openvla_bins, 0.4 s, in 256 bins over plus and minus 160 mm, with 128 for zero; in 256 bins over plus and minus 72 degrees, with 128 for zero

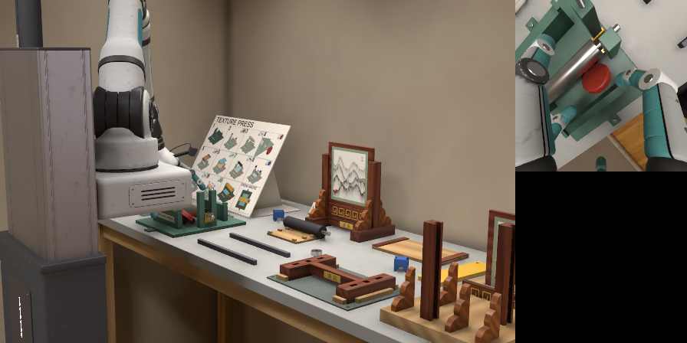R -231 79 1957, 30 92 26, -81 39 -45, 158, tips 0 -94 145, 41 -13 146, 63 86 138, -68 94 130, -43 -14 147. Base. Camera 494, 0 -99 -17

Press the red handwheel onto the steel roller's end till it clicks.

130 131 129 128 128 128 255 128 128 128 128 128 128 128 128 128 128 128 128 128 128 128 128 128 128
